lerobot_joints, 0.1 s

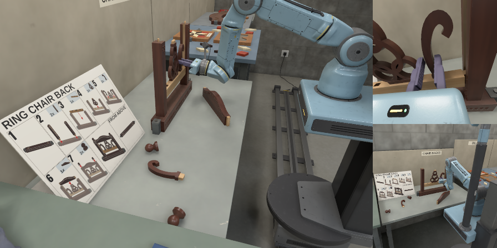R joints -1 64 -12 109 36 -114 -128, 705 -65 192, 98 0 17, 1 -100 -5, 20. Torso joints 514. Base. Camera 386 1045 573, 22 -82 -53, -96 -27 1
{"j1.pos": -1.4, "j2.pos": 64.1, "j3.pos": -12.3, "j4.pos": 109.2, "j5.pos": 35.7, "j6.pos": -114.5, "j7.pos": -127.7, "grip.pos": 28, "t1.pos": 514.4, "forward.pos": 0.0, "left.pos": 0.0, "turn_left.pos": 0.0}

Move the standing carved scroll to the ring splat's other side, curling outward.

{"j1.pos": 0.5, "j2.pos": 62.1, "j3.pos": -10.7, "j4.pos": 113.4, "j5.pos": 33.7, "j6.pos": -114.7, "j7.pos": -122.5, "grip.pos": 28, "t1.pos": 514.5, "forward.pos": 0.0, "left.pos": 0.0, "turn_left.pos": 0.0}
